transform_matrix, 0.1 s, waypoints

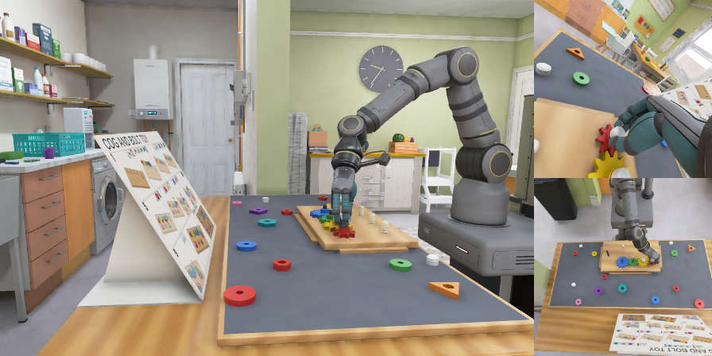R 481 161 67, -4 5 -100, 58 81 2, 13, tips 12 24 104, 18 49 105, 4 50 105. Base. Camera 721 882 265, -10 -98 -14, -100 10 1
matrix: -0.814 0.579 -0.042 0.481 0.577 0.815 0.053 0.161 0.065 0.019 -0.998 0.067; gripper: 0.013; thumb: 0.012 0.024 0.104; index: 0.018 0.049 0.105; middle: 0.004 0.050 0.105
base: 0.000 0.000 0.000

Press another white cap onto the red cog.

matrix: -0.815 0.579 -0.036 0.481 0.578 0.815 0.041 0.161 0.053 0.013 -0.999 0.058; gripper: 0.001; thumb: 0.014 0.046 0.097; index: 0.017 0.037 0.100; middle: 0.004 0.043 0.102
base: 0.001 0.000 0.000
